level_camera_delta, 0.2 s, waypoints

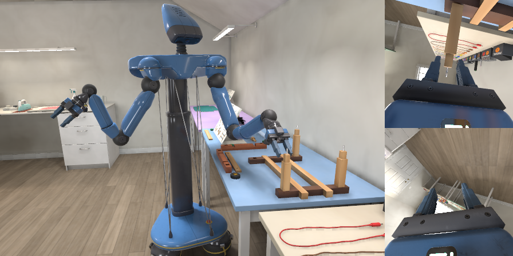R -713 235 1267, -67 65 -36, 73 64 -22, 60. L 386 361 1009, 7 57 -82, 100 0 9, 40. Base. Camera 1371, -1 23 97, 100 3 0

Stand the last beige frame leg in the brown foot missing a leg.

R500500501 L499482525500500501500
